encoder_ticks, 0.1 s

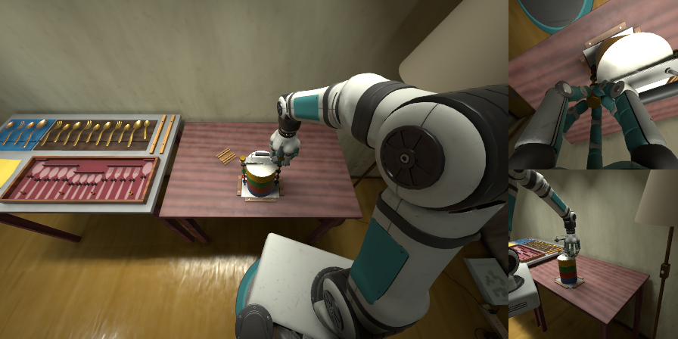R joints -32 15 113 0 52 2, 463 250 239, 0 0 -100, 87 49 0, 22, tips 0 -19 146, 17 -10 146, 15 12 146, -6 18 146, -18 0 146. Torso joints 655. Base. Camera 8 211 847, 51 17 -84, 32 -95 0
1687,2222,3334,2047,2636,2075,22,0,-19,146,17,-10,146,15,12,146,-6,18,146,-18,0,146,655,0,0,2048

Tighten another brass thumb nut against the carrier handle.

1686,2221,3336,2046,2633,1875,35,0,-26,146,24,-9,146,18,19,146,-13,23,146,-25,-6,146,655,0,0,2048
